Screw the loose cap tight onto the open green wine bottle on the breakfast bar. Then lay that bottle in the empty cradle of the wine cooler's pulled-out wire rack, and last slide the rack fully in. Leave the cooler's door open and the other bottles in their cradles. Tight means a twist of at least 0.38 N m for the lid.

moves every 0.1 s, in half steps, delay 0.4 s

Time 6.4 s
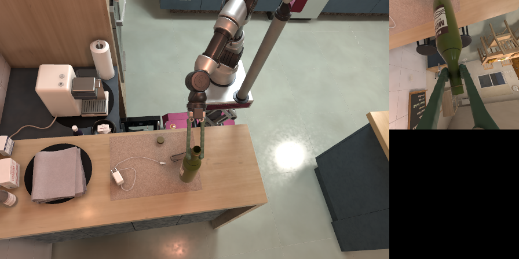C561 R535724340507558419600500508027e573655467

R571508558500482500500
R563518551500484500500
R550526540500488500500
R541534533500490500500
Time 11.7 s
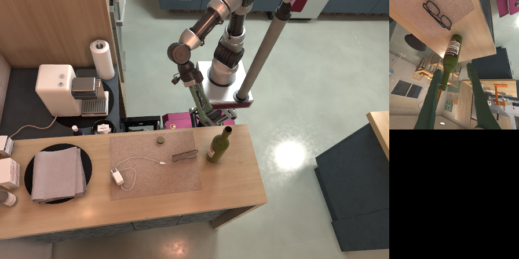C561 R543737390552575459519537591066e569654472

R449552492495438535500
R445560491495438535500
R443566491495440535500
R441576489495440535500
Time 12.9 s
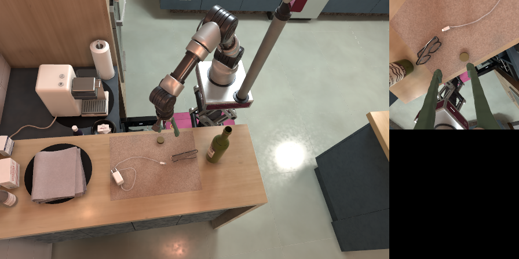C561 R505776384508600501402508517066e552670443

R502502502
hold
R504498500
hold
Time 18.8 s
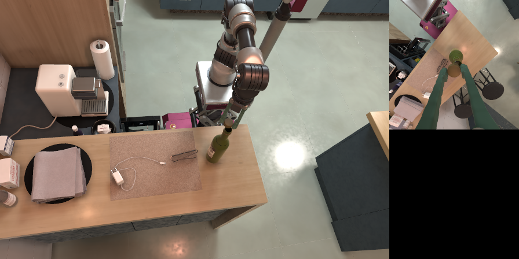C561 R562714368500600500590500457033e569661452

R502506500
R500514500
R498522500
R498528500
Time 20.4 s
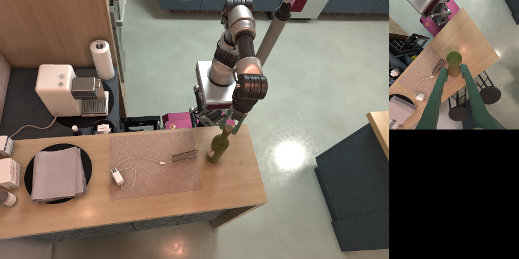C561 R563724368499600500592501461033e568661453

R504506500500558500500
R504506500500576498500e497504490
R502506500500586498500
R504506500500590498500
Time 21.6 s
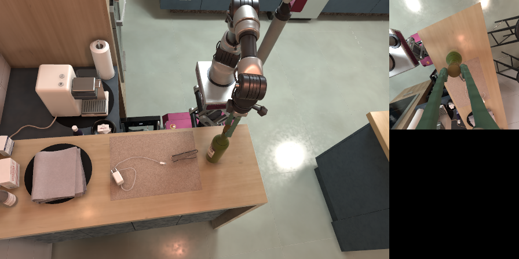C561 R563724368499600500481500402033e574660453

R504506500500594498500
R502506500500592498500
R502506500500590500500
R502506500502590500500
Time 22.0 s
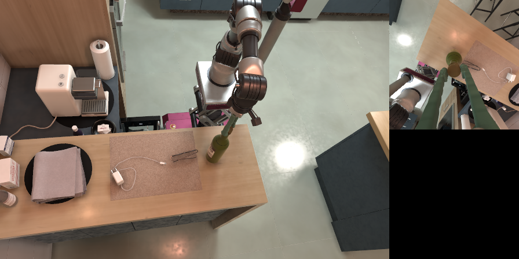C561 R563724368499600500424499435033e576660453

R504506500502588498500
R502506500500588498500e501506484
R502506500500588500500
R506506499500590500500
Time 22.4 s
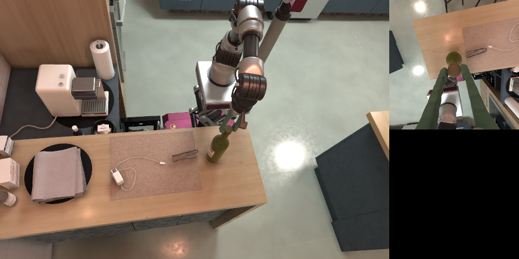C561 R563725368499600499400499499033e577660453

R504506498500592498500e485506485
R502506500500582498500
R502500502500500500500
hold
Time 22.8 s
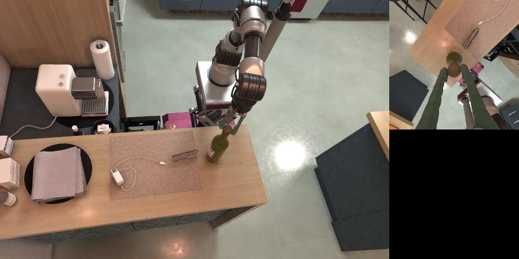C561 R563725368499600500420499560033e581660452

hold
R502500500
hold
R502500500500500500515
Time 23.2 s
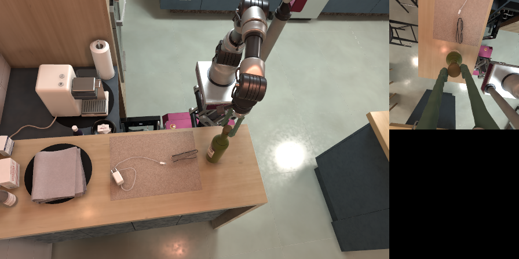C561 R563725368499600500439499579033e580659453

hold
hold
hold
hold
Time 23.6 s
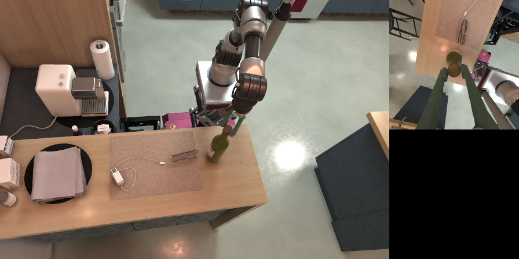C561 R562725368499600500438499579033e580659453

R506498499500492500500
R504500500500478500500
R504502500500454502500
R504502500500430502500
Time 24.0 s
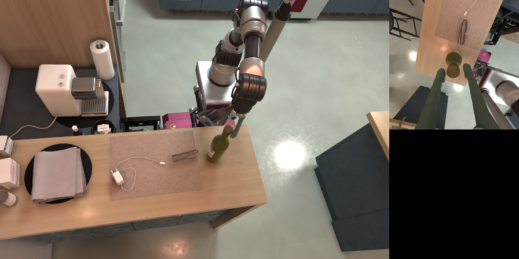C561 R562725368499600500438500579048e580659453

R504502502500414500500
R504502502500408500500
R504502500500404502500
R504504500502400502500
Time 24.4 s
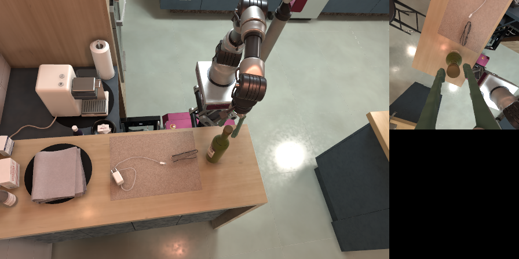C561 R562725367499600500420499560048e579659453

R504504500502402500500e479508486
R502502500500404500500
R506502499500404502500
R504502500500404502500
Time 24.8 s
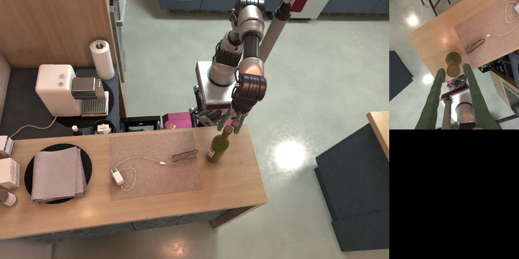C561 R562725368499600499400499493048e576660453

R504502500500406500500
R504504500500408500500
R504502500500426500500
R504500500500450500495
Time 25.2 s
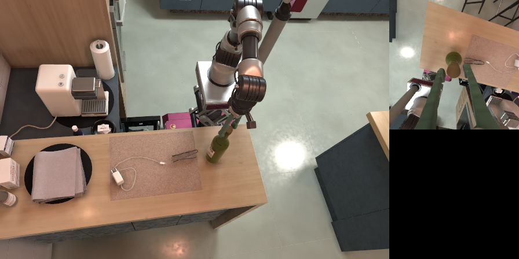C561 R563726367499600500431499427048e575660453

R504500500500472502500
hold
R504500500500498500500
R504500500500500500460
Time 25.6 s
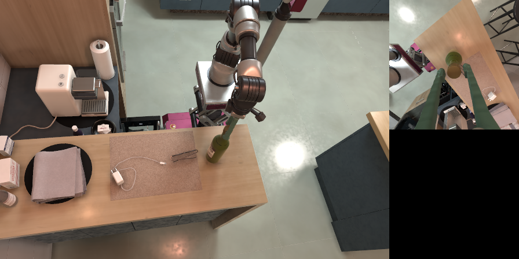C561 R562727367499600500485500401048e572660453

R504500500500500500460
R504500500500500500467
hold
hold
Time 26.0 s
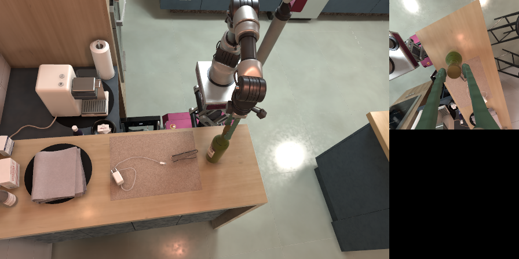C561 R562727367499600500494500400039e572660453

R504502500500504500500
R504504500500508500500
R504510500500512500500
R504516500500520500500
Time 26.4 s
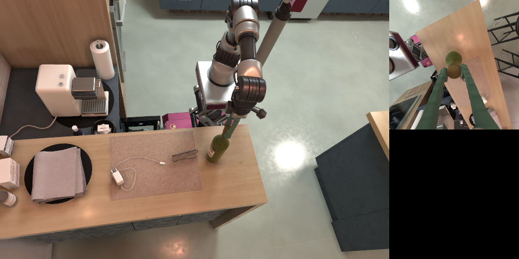C561 R562727367499600500494500400033e572660453

R504524500500528500500
R504530500500532500500
R504532500500540500500
R504534500502548500500
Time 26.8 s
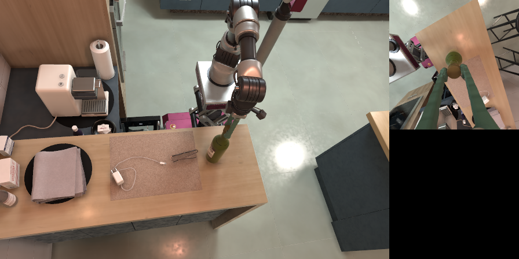C561 R562727367499600500487500401033e573660453

R504534500504552498500
R504534500506552497500
R504534500506554497500
R504534500504556498500
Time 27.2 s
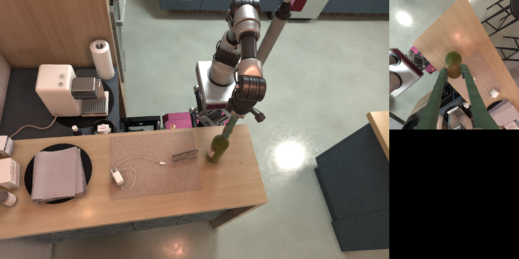C561 R562727367498600498460497408032e574659454

R504534500504556498500
R504534500506556495500
R504534500506558495500
R504534498506560497500
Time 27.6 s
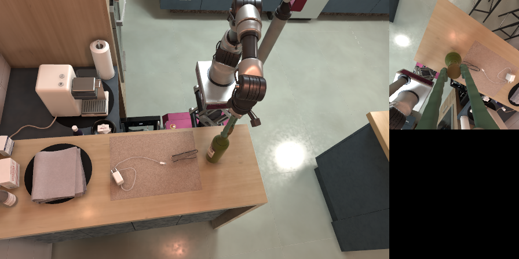C561 R562727367498600498428497431032e575659454

R502534500504558498500
R502532498504558498500
R502530498504558500500
R502530500504554500500
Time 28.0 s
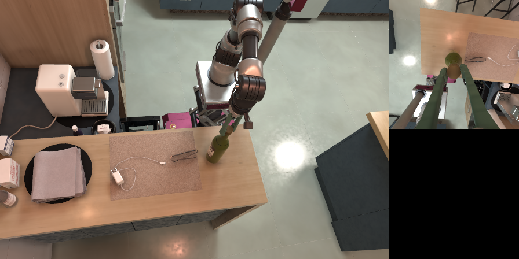C561 R563728367499600498407498464032e576659454

R502530500504544500500
R502530500504530500500
R504530498504518498500
R504530498
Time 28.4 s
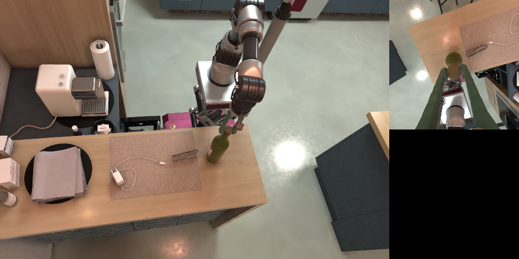C561 R563728367499600498400499505032e577659453

R504530500504506500500
hold
hold
R504522500
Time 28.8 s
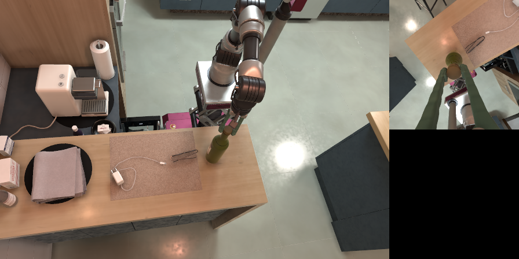C561 R563728367499600498402499522032e578659453

R504508500504504500532
R504502500
R504496500
R504494504
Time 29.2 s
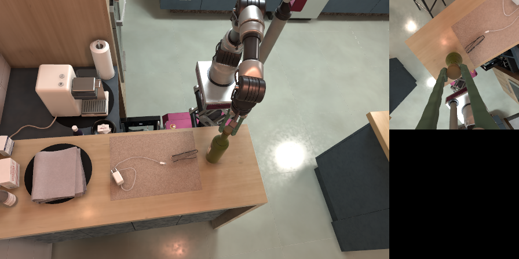C561 R563728367498600499403499522032e578659453

R504496502500500500532
R502498500500504498500
R504498500499510494500
R504496502501518488500
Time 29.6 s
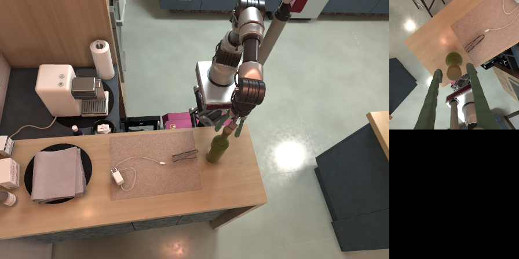C561 R563728367499600500403499524064e578660453

R504492502502528482500e478512478
R504490500506542475500
R506486501507552467500
R504486502505558463500
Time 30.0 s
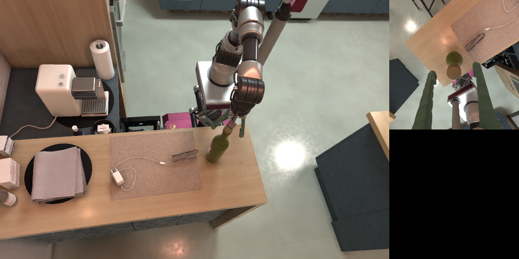C561 R563728368502600500404502529096e577660452

R504488504505560463500
R503490506507560463500
R503494508507560461500
R499498508507562461500
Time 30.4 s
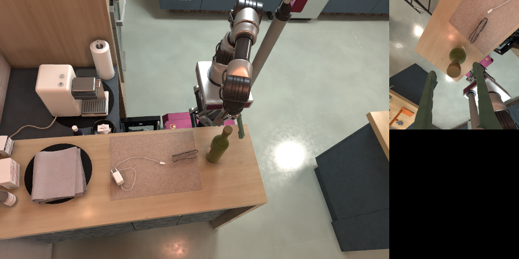C561 R563725368523597499422519559096e574660452

R495502512507562461500
R493506515505562461500
R493508513505560463500
R491512513507558465500
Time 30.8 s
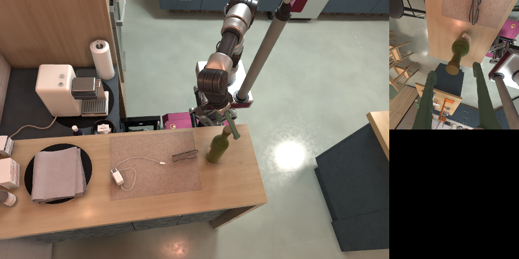C561 R563724369546588487464532588096e570658458

R491520515507558465500
R491532515505552469500
R491546517506546473500
R489566517504542476500
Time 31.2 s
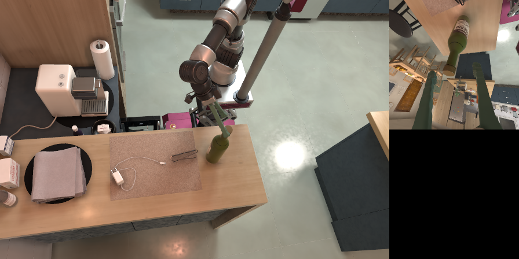C561 R561726372559573465518531594096e571655468

R489582515504536478500
R489588517504532482500
R489592517505530484500
R491582517503526486500e453522446
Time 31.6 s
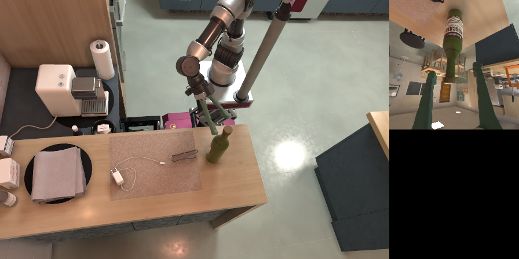C561 R558734375557561445557518580096e572654473

R493566515503522488500
R497548508503516492500
R499532506502510496500
R502514504502506498500
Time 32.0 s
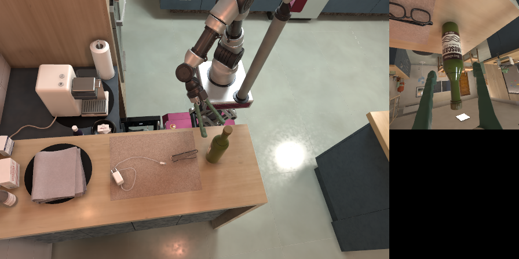C561 R555754379551554433577506564096e566656468

hold
R506500499500500500500
hold
hold
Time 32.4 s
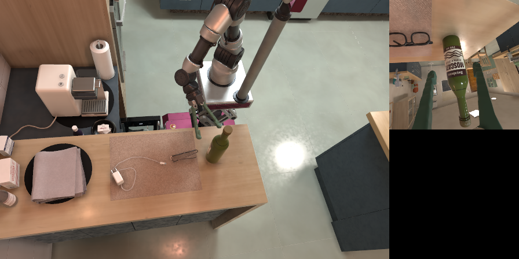C561 R554763381547552428583500555096e563658464

R505500493
R511504489
R520512476
R529520465
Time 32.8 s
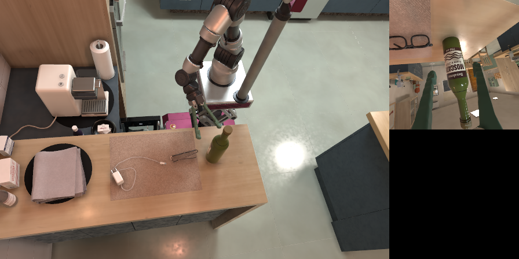C561 R554764381547552428584500555096e563658464

R534524457
R538524452
R534518457
R529512465
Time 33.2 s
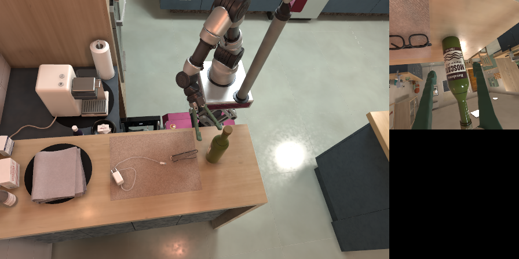C561 R557766377547552428584500555096e562659460

R518506476
R513502487
R509500493
hold
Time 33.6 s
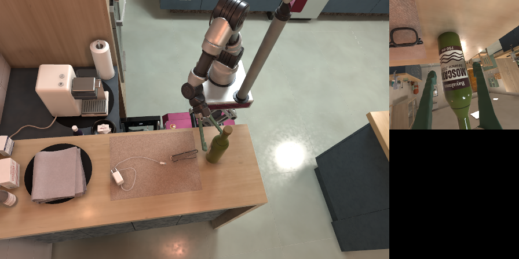C561 R563770368547552429584500555096e562662453

hold
R502498500500500500460
R502498500500500500460
R504498500498500500460
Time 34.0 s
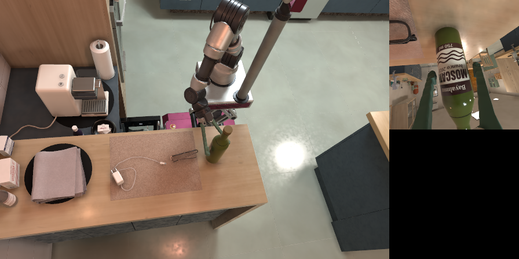C561 R565771365547552428584500555096e562663451

R504500500498500500460
R506500499500500500490
R506500499500500502490
R506500499500500502490
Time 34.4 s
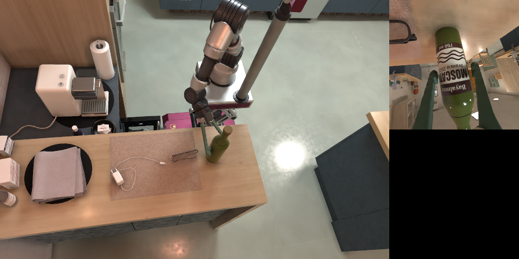C561 R565771365547552428584500555075e562663451

hold
hold
hold
hold
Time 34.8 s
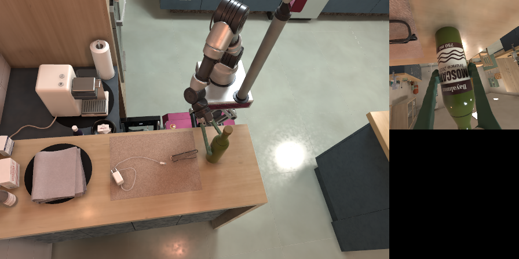C561 R565771365547551428584500555074e562663452

R504496500
R504488502
R500476504
R495462507
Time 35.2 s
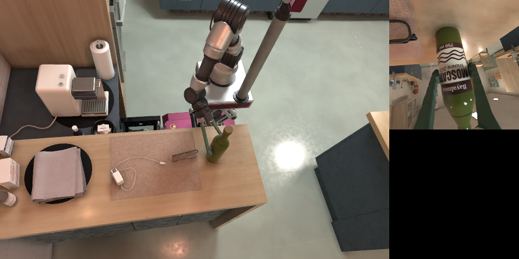C561 R565771365547552428584500555074e562663452

R483454518
R472448525
R457448532
R445454539
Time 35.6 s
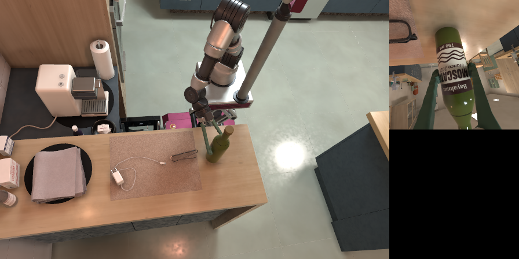C561 R565769366547552429584500555073e564661455

R432466546498504500500
R422476549498510500500
R416484550498516498500
R412490550500520500500
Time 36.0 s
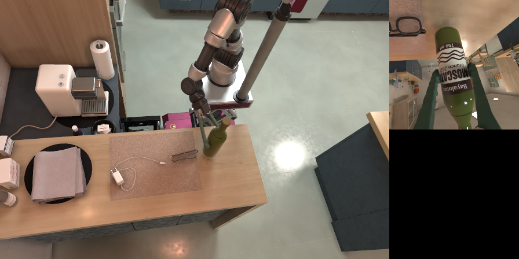C561 R557759371547553429584500555073e565657464

R410494548502526500500
R412496546502530500500e467510491
R413500544502534502500e469512489
R413502542502536502500e465512493
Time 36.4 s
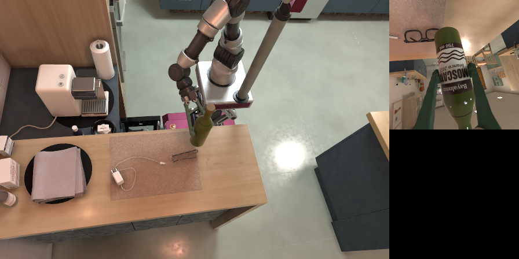C561 R539756382541552425588500548073e562657469

R410502544504538502500
R410500546504536500500
R412498546502536502500
R412500546502536502500
